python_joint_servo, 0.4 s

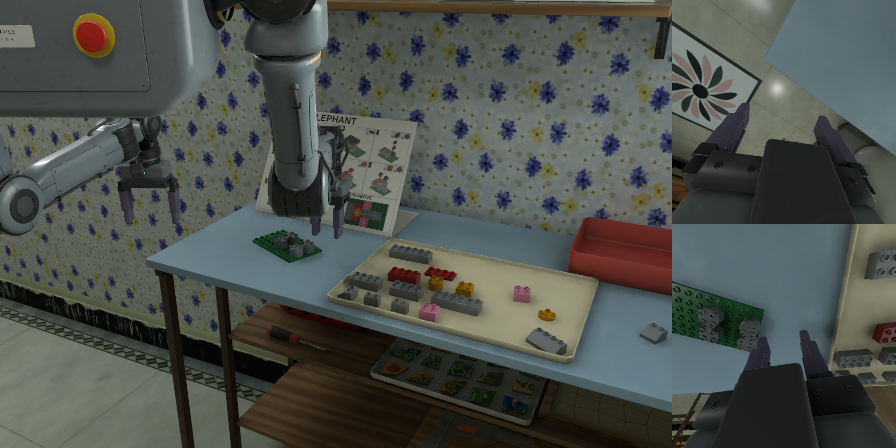R joints 15 0 0 77 7 -91 11, 519 -252 73, 0 0 -100, -31 -95 -1, 44. L joints 5 -2 -17 97 0 -103 16, 446 126 131, 0 0 -100, 0 -100 0, 94. Torso joints 561. Base. Camera -779 -378 626, 92 7 -38, 8 -100 -1
right.servo_j([0.259, -0.003, -0.005, 1.337, 0.127, -1.592, 0.189])
right.gripper.move(0.044)
left.servo_j([0.095, -0.027, -0.290, 1.697, 0.008, -1.796, 0.283])
left.gripper.move(0.094)
torso.move(0.561)
base.move(0.000, 0.000, 0.000)

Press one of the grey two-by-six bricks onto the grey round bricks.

right.servo_j([0.101, 0.011, 0.232, 1.524, -0.127, -1.629, -0.192])
left.servo_j([0.094, -0.026, -0.291, 1.697, 0.008, -1.796, 0.284])
